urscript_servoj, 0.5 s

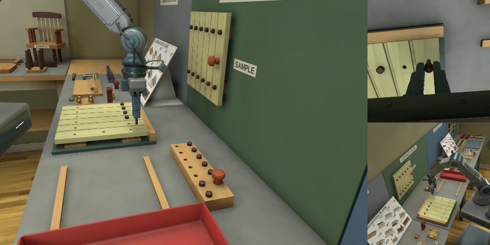R joints -42 36 -33 108 27 43 -18, 526 139 910, 0 0 -100, 21 -98 0, 13. Torso joints 525. Base. Camera 581 -662 1212, 11 92 -38, 99 -10 5
servoj([-0.7278, 0.6289, -0.5682, 1.8908, 0.4723, 0.7570, -0.3203])
rq_move(224)
set_torso([0.525])
set_base([0.000, 0.000, 0.0000])

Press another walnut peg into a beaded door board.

servoj([-0.8485, 0.6043, -0.5699, 1.9313, 0.4689, 0.7411, -0.2109])
rq_move(254)
set_base([0.000, 0.000, 0.0003])
